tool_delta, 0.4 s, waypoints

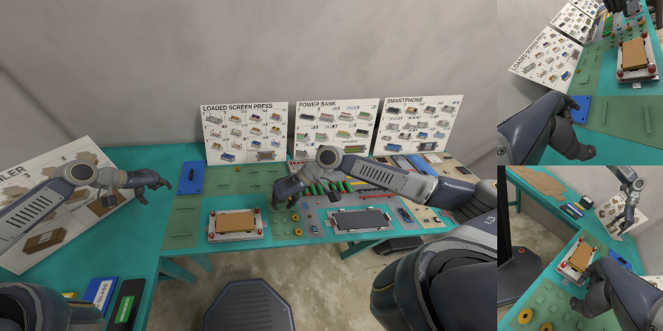R 121 539 273, 1 100 -8, -99 0 -13, 15, tips 15 26 124, 15 69 125, 7 43 73, -10 40 66, -21 39 59. L -335 533 320, 1 100 0, -73 0 -68, 51, tips 15 -2 124, 15 -92 126, 6 -44 74, -10 -40 66, -21 -39 59. Base. Camera 666, 0 76 65, 100 0 0

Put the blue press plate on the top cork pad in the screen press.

R465432475498491524501t500500500i500500500m499501501r500500500l500500500 L455418533501499448499t500501500i500500500m500500500r500500500l499500499 B500500500
